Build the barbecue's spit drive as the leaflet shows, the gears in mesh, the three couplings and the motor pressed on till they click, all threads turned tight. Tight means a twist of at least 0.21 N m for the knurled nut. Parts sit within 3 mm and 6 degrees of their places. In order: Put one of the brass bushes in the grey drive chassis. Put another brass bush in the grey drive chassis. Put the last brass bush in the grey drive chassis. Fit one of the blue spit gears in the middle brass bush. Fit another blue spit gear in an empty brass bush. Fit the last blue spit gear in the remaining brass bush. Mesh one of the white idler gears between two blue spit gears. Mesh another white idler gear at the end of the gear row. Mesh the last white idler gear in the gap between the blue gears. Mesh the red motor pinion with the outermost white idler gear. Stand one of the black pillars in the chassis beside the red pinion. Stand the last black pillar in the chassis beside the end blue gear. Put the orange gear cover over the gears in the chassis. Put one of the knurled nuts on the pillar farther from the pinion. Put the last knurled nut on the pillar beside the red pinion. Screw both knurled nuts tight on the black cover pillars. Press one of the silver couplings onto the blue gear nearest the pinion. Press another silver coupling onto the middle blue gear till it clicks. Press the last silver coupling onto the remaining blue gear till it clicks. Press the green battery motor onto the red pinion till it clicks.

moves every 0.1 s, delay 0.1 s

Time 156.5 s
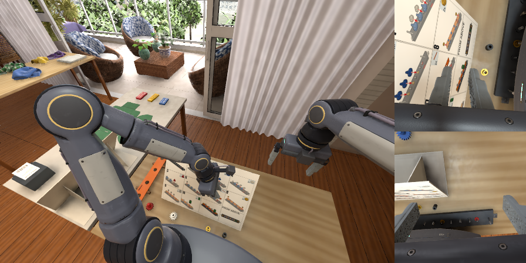C544 R581611321500600500594500465110e586535244 L524646314536593490472500404022e443541308

L499470507501494502500
L498464514501493503500
L497465525500491504500
L497468536500490504500
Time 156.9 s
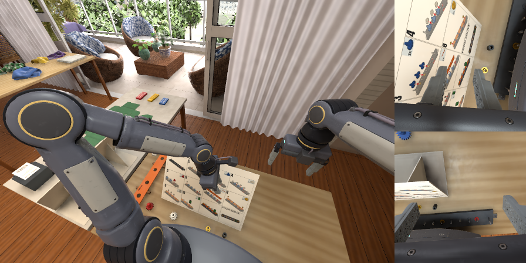C544 R581611321500600500594500465110e586535244 L523634319533594494481501402034e440538299

L496478545500490504500
L495488550501490505500
L495498553501489505500
L495507554501489505500
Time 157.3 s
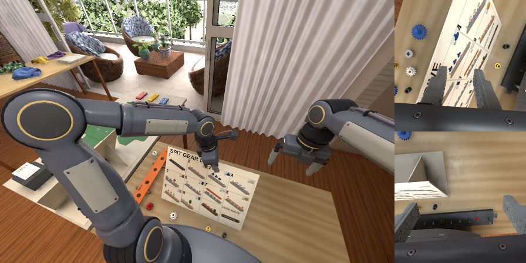C544 R581611321500600500594500465110e586535244 L522626338528596499496500400034e442540305

L494516552500489505500
L495522550500489505500
L495527547500489505500
L496532544500489505500
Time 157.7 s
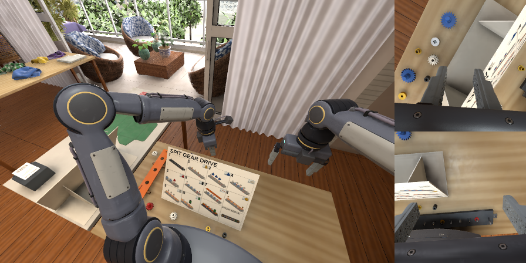C544 R581611320500600500594500465110e586535244 L520633359521598502512499401034e449547319

L496536539500489505500
L496540535500490504500
L496543532500490504500
L497546528500489504500
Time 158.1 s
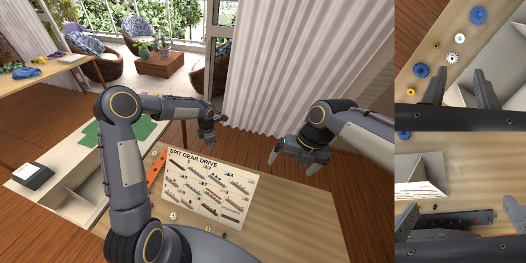C544 R581611320500600500594500465110e586535244 L518649376514599503526499404034e456557331

L498548523499489505500e519531527
L498549519499490504500
L497551515499489504500
L498550511499490504500
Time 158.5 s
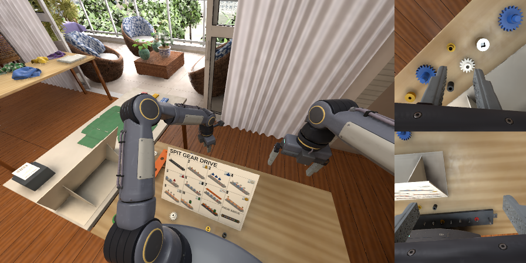C544 R581611320500600500594500465110e586535244 L517669386507600502541500409034e464570341

L499547506499491504500
L499540503499492503500
L499530501499494502500
L499522500499495501500
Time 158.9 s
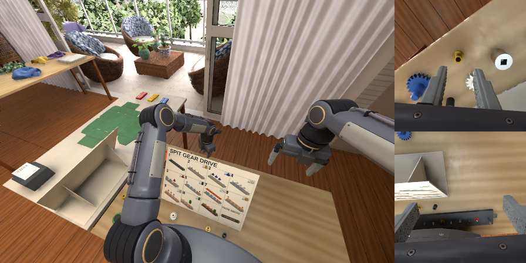C544 R580611320500600500594500465110e586535244 L516688389501600501553500415034e471581347

L499512499
hold
hold
hold
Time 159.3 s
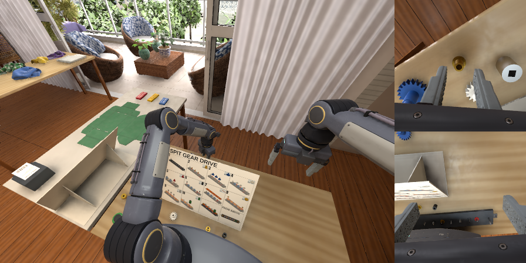C544 R581611320500600500594500465110e586535244 L516693389500600500555500417034e472583348

L500506500
L499512501500500501500
L499516500
L499515499
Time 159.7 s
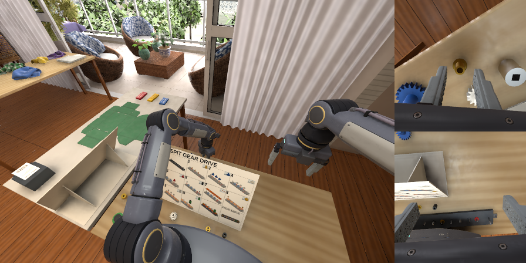C544 R581611320500600500594500465110e586535244 L516697389500600500555500417034e473586349

L499511499
L500507499
L500503499
hold
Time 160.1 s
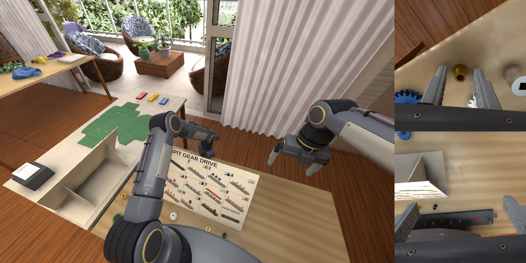C544 R581611320500600500594500465110e586535244 L516701389500600500555500417034e474589349

hold
L500499499500500500466
hold
hold
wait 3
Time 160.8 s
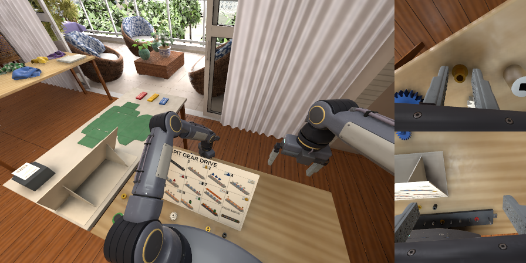C544 R581611320500600500594500465110e586535244 L516701389499600500555500417016e474588349

hold
hold
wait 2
L500490499
L500479499
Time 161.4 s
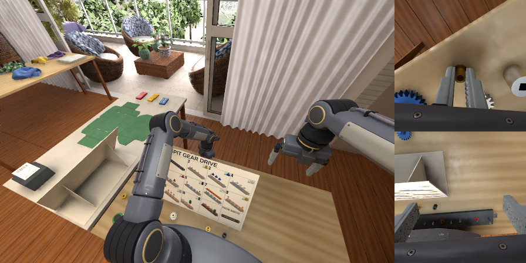C544 R581611320500600500594500465110e586535244 L516700389499600500555500417013e474588349

L500467499
L499460497
L499453494
L499448491500500500500
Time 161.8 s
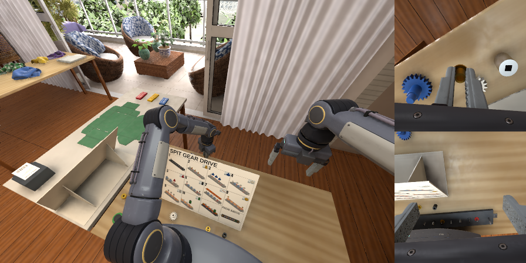C544 R581611320500600500594500465110e586535244 L516684388500600500555500417013e471577345

L499445487e486467482
L499447484
L498446481
L498449478
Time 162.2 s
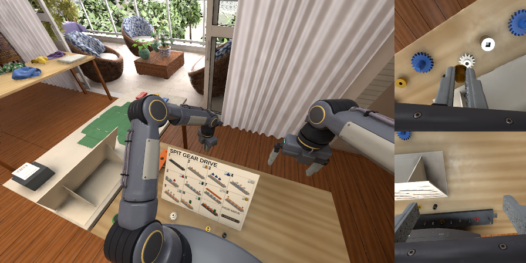C544 R581611320500600500594500465110e586535244 L515661382500600500555500417013e465562336

L498450474
L498453470
L498455466
L497458463
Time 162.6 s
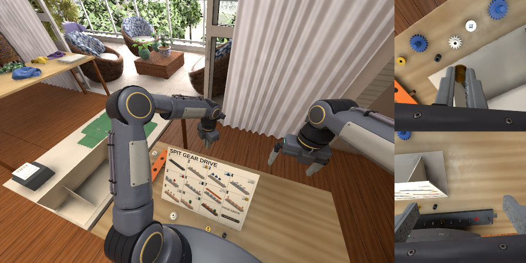C544 R581611320500600500594500465110e586535244 L514642370500600501555501417013e460550324

L497461458
L497466455
L497472451
L497478449
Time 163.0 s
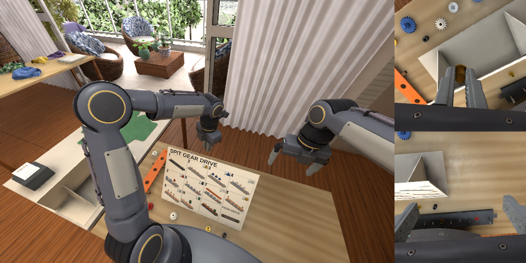C544 R581610320500600500594500465110e586535244 L513627352500600501555501417013e453541310

L496487446
L496497446
L496510447
L496521450
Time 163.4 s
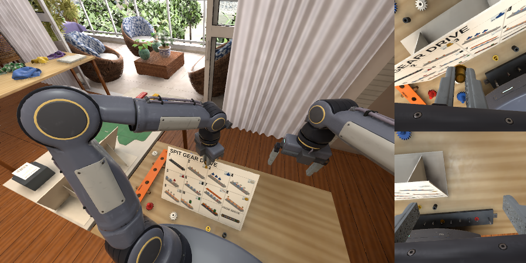C544 R581610321500600500594500465110e586535244 L512626330500600501555501417013e448536298

L497532457
L498541465
L498548473
L498550481
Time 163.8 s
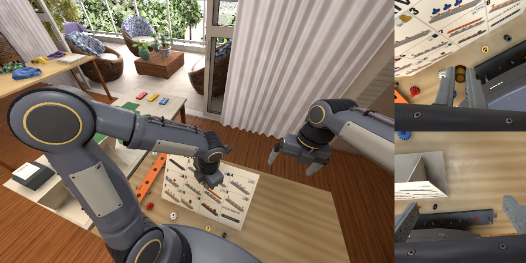C544 R581611321500600500594500465110e586535244 L511642315499600500555500417013e451536300

L499545488e524509527
L499540492e526510527
L500530496e522509520
L499522497e518507514
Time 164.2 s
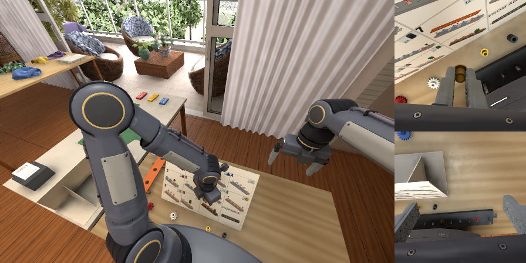C544 R581611321500600500594500465110e586535244 L511659312500600500555500417013e462540310

L499512499
hold
L500500499
hold
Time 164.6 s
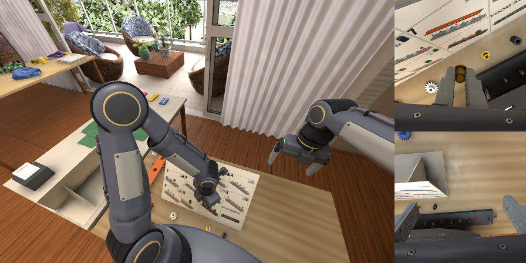C544 R581611321500600500594500465110e586535244 L511663312500600500555500417013e464541312

hold
hold
B495496500
B487490500
B477482500
